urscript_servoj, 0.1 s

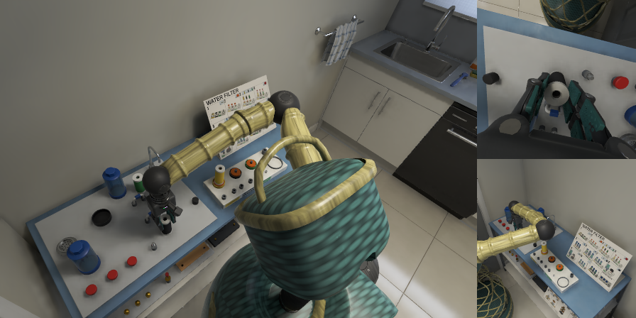R joints 103 17 77 120 96 76 -91, 511 125 100, 0 -1 -100, -21 98 -1, 37. Torso joints 553. Camera -1 203 986, 56 -39 -73, -46 -88 11
servoj([1.7968, 0.2942, 1.3395, 2.1011, 1.6797, 1.3278, -1.5840])
rq_move(171)
set_torso([0.553])

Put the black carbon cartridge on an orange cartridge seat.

servoj([1.8131, 0.3320, 1.3520, 2.1268, 1.6980, 1.3393, -1.5974])
rq_move(203)
